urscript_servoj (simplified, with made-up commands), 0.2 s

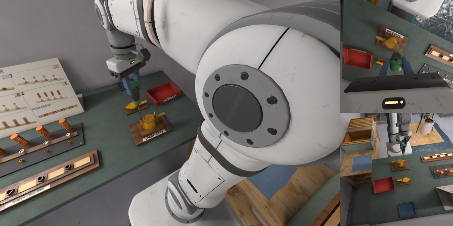R joints -5 -10 107 0 84 -21, 397 28 271, -1 0 -100, -44 90 0, 31. Torso joints 390. Camera -7 107 562, 59 -33 -73, -49 -87 0
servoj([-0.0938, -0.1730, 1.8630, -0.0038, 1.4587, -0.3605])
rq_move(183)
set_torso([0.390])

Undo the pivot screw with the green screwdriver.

servoj([-0.0913, -0.1733, 1.8627, 0.0010, 1.4591, 0.1860])
rq_move(255)
